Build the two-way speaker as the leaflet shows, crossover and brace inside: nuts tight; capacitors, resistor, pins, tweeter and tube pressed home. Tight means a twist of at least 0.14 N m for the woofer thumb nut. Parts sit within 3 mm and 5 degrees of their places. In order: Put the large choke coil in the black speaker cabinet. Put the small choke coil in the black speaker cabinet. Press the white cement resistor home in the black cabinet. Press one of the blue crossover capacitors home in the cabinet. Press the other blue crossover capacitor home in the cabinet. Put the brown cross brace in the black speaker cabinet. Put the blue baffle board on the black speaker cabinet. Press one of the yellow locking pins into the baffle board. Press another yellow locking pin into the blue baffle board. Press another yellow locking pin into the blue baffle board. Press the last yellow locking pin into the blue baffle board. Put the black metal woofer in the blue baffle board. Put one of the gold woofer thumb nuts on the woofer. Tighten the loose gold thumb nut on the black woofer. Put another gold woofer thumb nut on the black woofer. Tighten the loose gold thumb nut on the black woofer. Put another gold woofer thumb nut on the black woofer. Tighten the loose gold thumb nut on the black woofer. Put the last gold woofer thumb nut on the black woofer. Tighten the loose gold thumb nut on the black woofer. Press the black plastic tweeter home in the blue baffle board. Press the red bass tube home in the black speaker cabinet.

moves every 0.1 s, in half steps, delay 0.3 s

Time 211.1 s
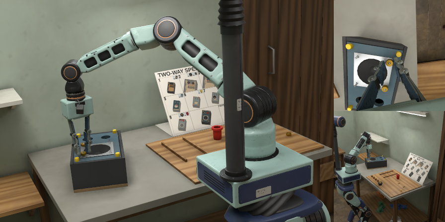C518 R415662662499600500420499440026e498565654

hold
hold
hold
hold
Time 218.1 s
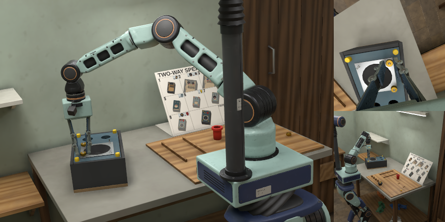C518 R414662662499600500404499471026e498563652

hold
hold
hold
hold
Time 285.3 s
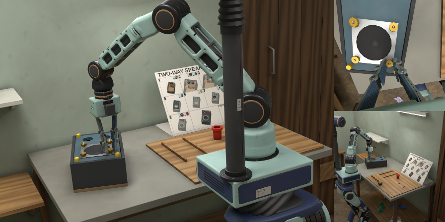C518 R439663666501600500592499539021e500546623

R500498502500620500500e481512464
R500498502502622500500
R500498500502620500500
R500498500500620500500
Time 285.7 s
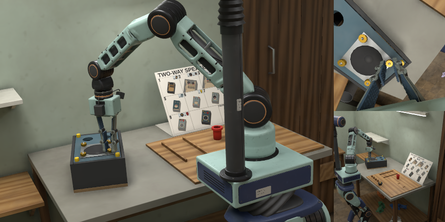C518 R439663666500600500588500453021e497548617

R500498500500620500500
R500498500500620498500
R500498500500614498500
R500498500500584500500
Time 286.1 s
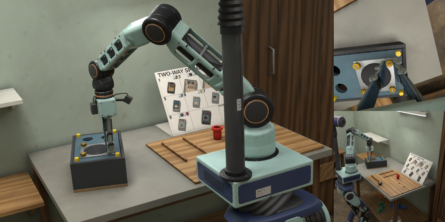C518 R439663666500600500518500402021e493551610

R500498498500552500500
R500498498500524500500
hold
hold
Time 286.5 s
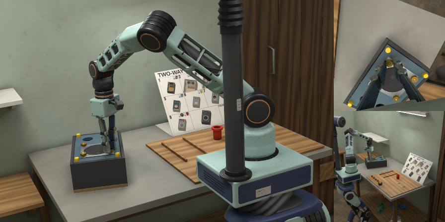C518 R439663666500600500443500418021e490554604

R500498498500498500510
R500498498500498500505
hold
hold
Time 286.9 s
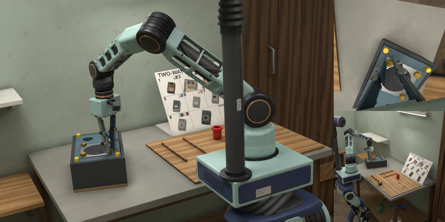C518 R439663666500600501434500425021e489555604

R502500502500492500500e497504496
R502496502500452500500e505494507
R500494500500406500500
R500492502500386500500
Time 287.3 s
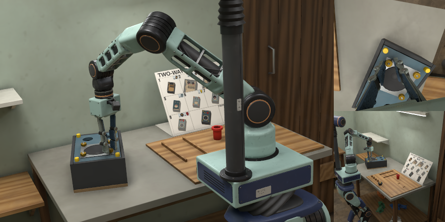C518 R439662666500600501435500424026e489555603

R500496502500382500500
R500498500500380500500
R500500500500380500500
R500500500500380500500
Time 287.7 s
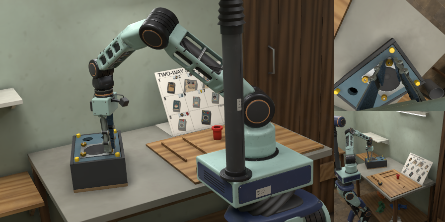C518 R439661666500600500497500400026e493551609

R498500500500382500500
R498498500500384502500
R500498500500380502500
R502500500500380500500
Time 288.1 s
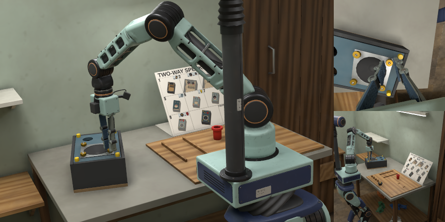C518 R439661666501600500570500428026e496548614

R500500500500382500500e511496525
R498500500500380500500
R500500500500382500500
R500500500500384500500
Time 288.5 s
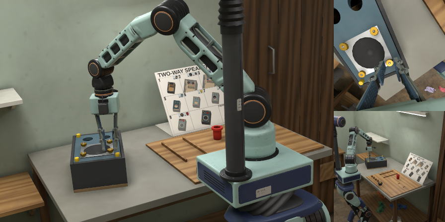C518 R438661666500600501600500508026e500546621

R500500500500380500500
R500500500500382500500
R500500500500382500500
R500500500500380500500
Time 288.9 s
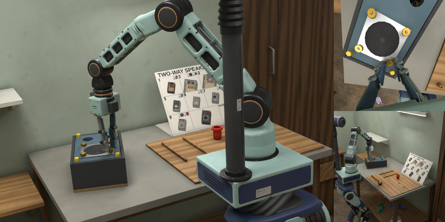C518 R438661666500600501556500583026e503545627

R500500500500380500500
R502502500500380500500
R500504500500386500500e509502521
R500506500500408500500
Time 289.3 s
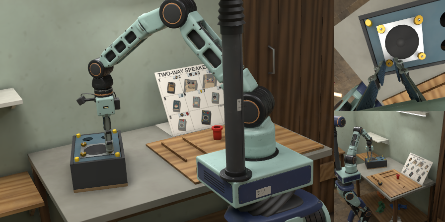C518 R438661666499600501460499591026e507545635

R500506500500440500484
R500504500500470500500
R500502500500490500500
hold
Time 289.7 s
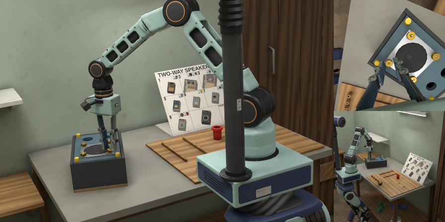C518 R438662666499600500410499544026e508545638

hold
hold
hold
hold
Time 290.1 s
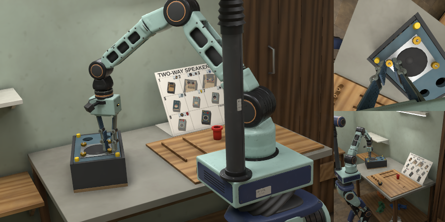C518 R438662666499600500405499531020e509545639

R498502500500550500500
R498502500500600500500
R498502500500618500500
R498502500500622500500
R498502500500618500500
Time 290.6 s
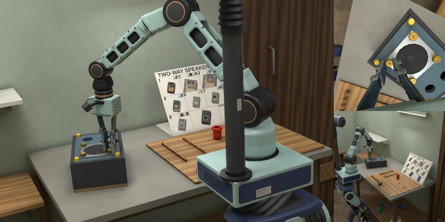C518 R438662666499600500415499553019e508545638

R498502500500620500500
R498502500500620500500
R498502500500622500500e479504467
R498502500500622500500
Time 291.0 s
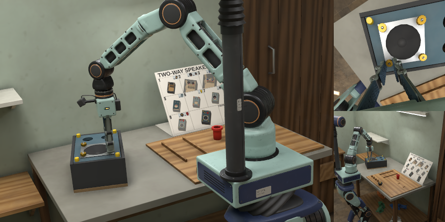C518 R438662666500600500488500599019e506545633

R498502502500622500500
R498502502500622500500
R498502502500622500500
R498502502500622500500
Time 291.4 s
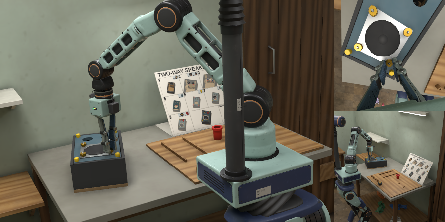C518 R439662666500600500570500572019e502545626

R498502502500620500500
R498502502500622500500e479512463
R498502502502622498500
R500502502502622498500
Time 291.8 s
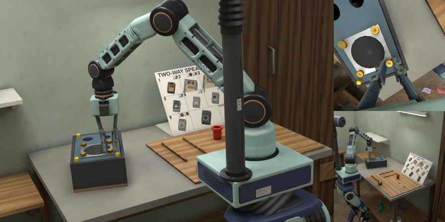C518 R439662666500600500598500479019e498547619

R500502500502622500500
R500502500500622500500
R500502500500622500500
R500502500500618500500
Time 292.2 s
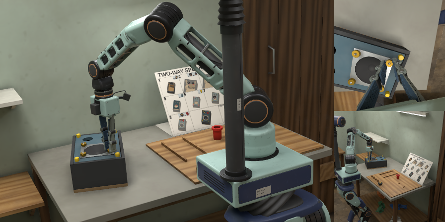C518 R439662666500600500555500417019e495549613

R500502500500616500500
R500502500500592498500e480524470
R500502500500566498500
R500502500500534500500
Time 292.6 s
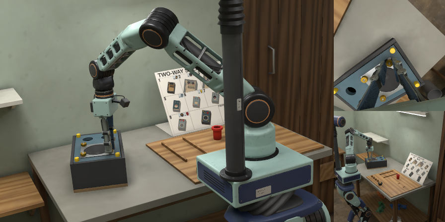C518 R439662666499600500459500409019e491553605

hold
hold
R500502500500500500510
R500502500500500500506
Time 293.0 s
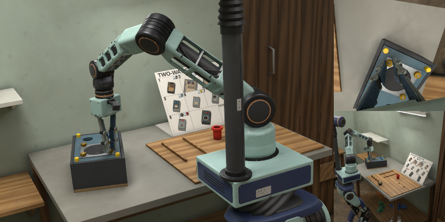C518 R439662666500600501433500426019e489556602

hold
hold
R500498500500492500500
R500496500500450500500
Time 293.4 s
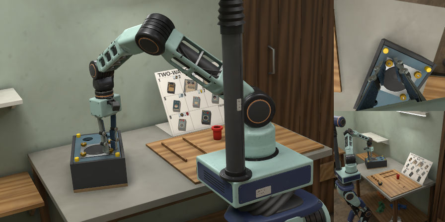C518 R439663666500600500433500426026e489556602

R500492500500406500500
R500492500500384500500
R500496502500380500500
R500498502500380500500
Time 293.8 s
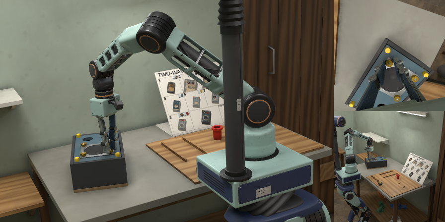C518 R439662666500600500453500412026e489555604

R498498500500382500500
R498500500500382502500
R500500500500382502500
R500500500500382500500e513490524
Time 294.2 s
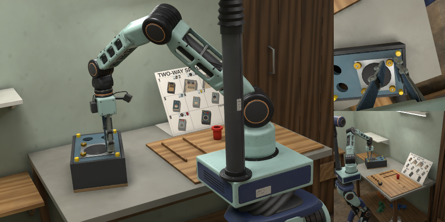C518 R439661666501600500540500408026e494550611

R500500500500382500500
R500500500500380500500
R500500502500382500500
R500500500500382500500
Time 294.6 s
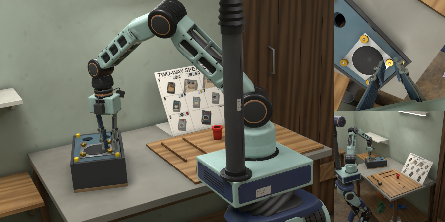C518 R438661666500600501597500474026e498547617

R500500498500380500500
R500500500500380500500
R500500500500380500500
R500500500500380500500
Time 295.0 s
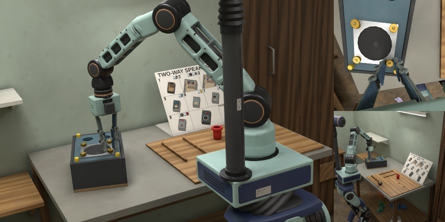C518 R438661666500600501581500558026e501545623

R500500500500382500500e511500523
R500500500500382500500
R500500498500382500500
R500500500500382500500
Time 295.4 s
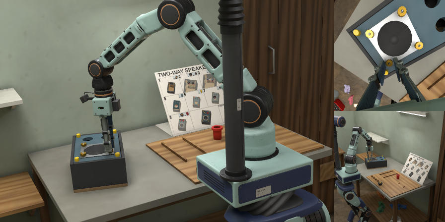C518 R438661666499600501505499600026e505544630

R500500500500382500500
R500502500500382500500
R502502500500386500500
R500506500500414500500
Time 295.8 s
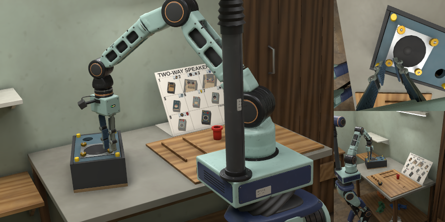C518 R438661666499600501419499558026e508545637

R500508500500448500484
R500506500500478500500
R500502498500494500500
hold
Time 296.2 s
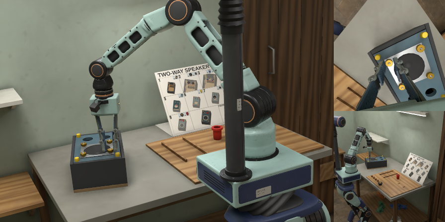C518 R438662666499600500400499500026e510545641

hold
hold
hold
hold
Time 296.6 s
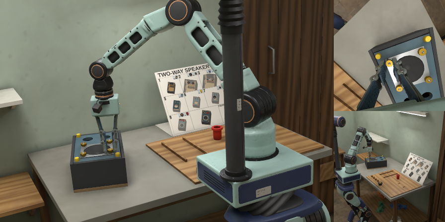C518 R438662666499600500400499494020e510546642

R498500498500550500500
R498500498500600500500e486496470
R498500498500620500500
R498502498500618500500
R498502500500620500500
R496502501500622500500
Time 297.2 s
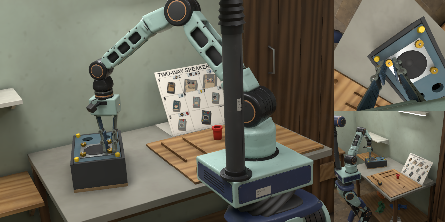C518 R438663666499600500405499530019e509545639

R496502501500622500500
R496502501500620500500e481500466
R496500501500622500500
R496500501500622500500
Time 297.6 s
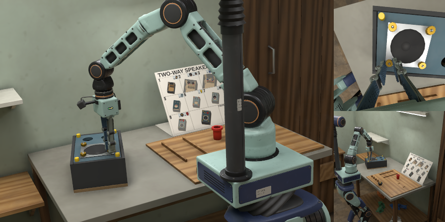C518 R439663666500600500473499596019e505545632

R496500503500620500500
R496500503502622500500
R498500502502620500500
R498500502502620502500e483508464
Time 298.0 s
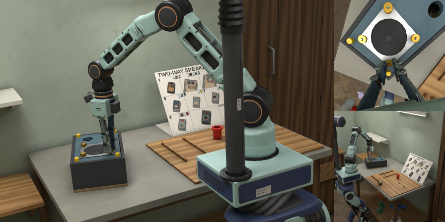C518 R439663666500600500548500587019e502545627

R498500502502622500500
R498500502502622500500
R498500502502620500500
R498502502502620500500
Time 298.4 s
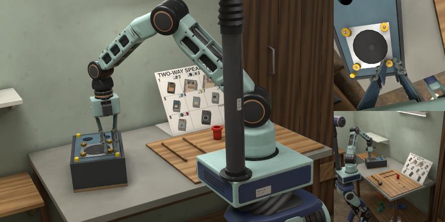C518 R439663666500600500599500517019e499547621

R500502502500618500500
R500502502500618500500
R500502502502620500500e479520463
R500502500502620498500
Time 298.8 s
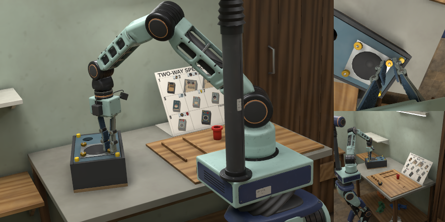C518 R439663666500600500574500433019e495549614

R500502500500618498500
R500502500500610500500
R500502500500582500500
R500502500500552500500
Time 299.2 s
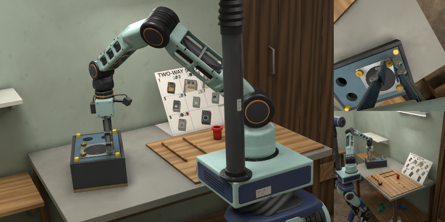C518 R439663666500600500493500400019e491552607

R500500500500524500500
R500500500500508500500
hold
hold
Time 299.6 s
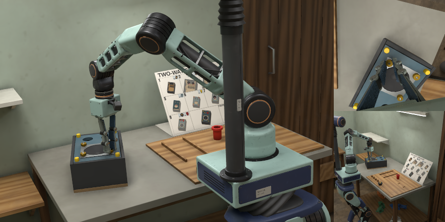C518 R439663666500600501437500423019e489555603

R500500500500500500510
R500500500500500500506
hold
hold
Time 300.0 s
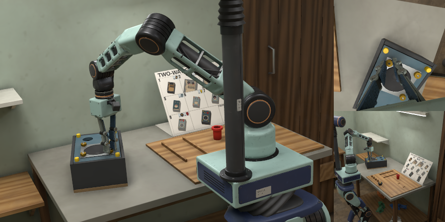C518 R439663666500600501434500425019e489556603

R500498500500474500500
R500494500500426500500e510488513
R500492500500392500500
R500496500500382500500
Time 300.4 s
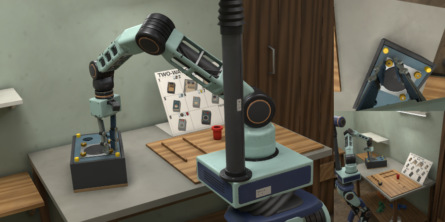C518 R439663666500600501435500424026e489556603

R500498502500380500500
R500498502500382500500
R498498500500380500500
R500500500500382500500
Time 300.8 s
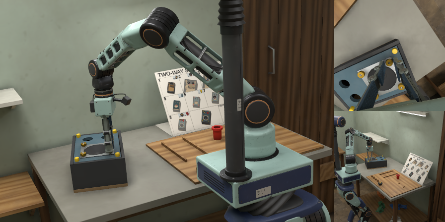C518 R439662666500600500508500400026e492552607

R500500500500384502500
R500500500500380502500
R500500500500380500500
R500500500500382498500
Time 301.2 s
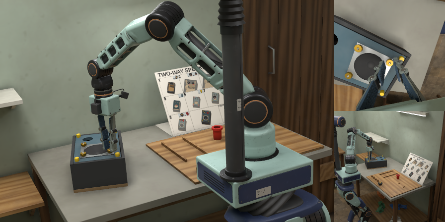C518 R439662666500600501588500453026e497548616

R498500500500382500500e511494525
R500500500500380500500
R500500500500382500500
R500500500500380500500
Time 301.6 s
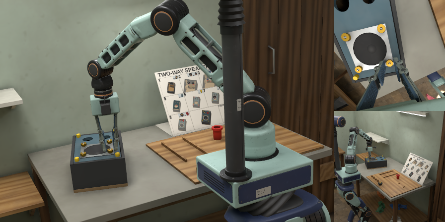C518 R438662666500600501595499530026e500546621

R500500500500382500500
R500500498500380500500
R500500500500382500500
R500500500500382500500
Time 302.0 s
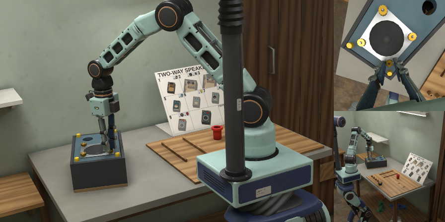C518 R438662666500600501536499593026e503545627

R502500500500382498500e511500523
R502500500500382498500
R500502498500382500500
R500502500500380500500
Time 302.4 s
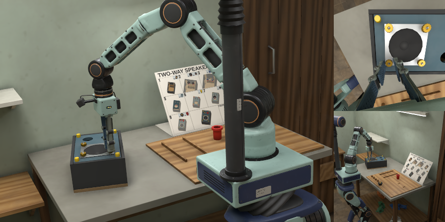C518 R438661666499600501451499587026e506544633

R500502500500400500500
R500506500498434500500
R500508500498464500484
hold
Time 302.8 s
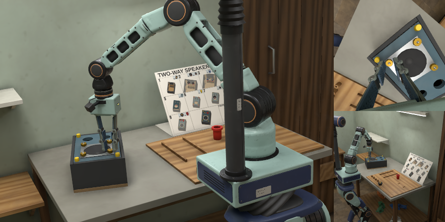C518 R438662666499600501402499517026e509545639

hold
hold
hold
hold
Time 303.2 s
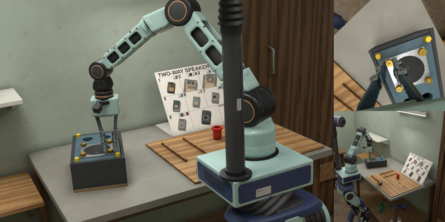C518 R438663666499600500400499494020e510546642

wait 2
R498500498500550500500
R498500498500598500500
R498500498500618500500
R498500500500618500500e483496462
